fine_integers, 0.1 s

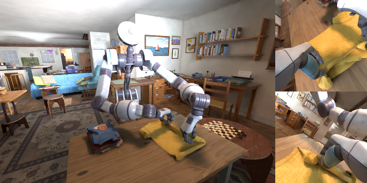R 639 148 816, -11 42 -90, -20 88 44, 0, tips 19 50 151, 25 70 154, 6 68 153. L 852 187 818, -11 43 -90, -21 87 44, 21, tips 21 -37 153, 30 -79 155, 6 -79 155. Base. Camera 1388 -336 1308, -92 30 -27, 31 95 -2
63871,14799,81636,3457,-29850,-6845,0,1938,5036,15116,2526,6996,15402,638,6814,15324,85240,18668,81832,3505,-29847,-6960,2149,2149,-3705,15346,3022,-7873,15457,579,-7914,15469,0,0,0

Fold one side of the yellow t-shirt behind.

63864,14784,81673,3464,-29852,-6856,0,2563,7958,13802,2843,4671,14395,693,5881,14869,85652,18605,83402,3502,-29846,-6952,2823,2149,-3222,15345,3022,-8361,15458,579,-8397,15470,16,4,2
